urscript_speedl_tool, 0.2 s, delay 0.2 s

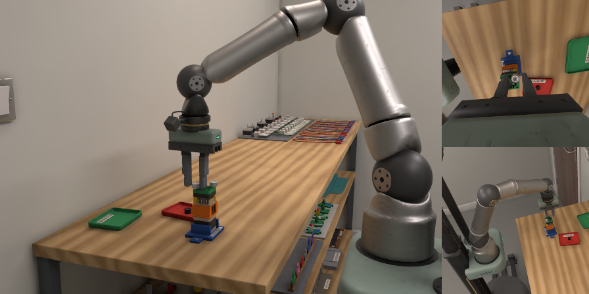R -58 285 1014, 0 100 0, -91 0 41, 28. Camera 414, 0 20 98, 100 0 0

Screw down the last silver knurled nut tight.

speedl(in_tool([0.000, 0.000, 0.004, 0.01, 0.00, -2.08]), a=5)
rq_move(191)
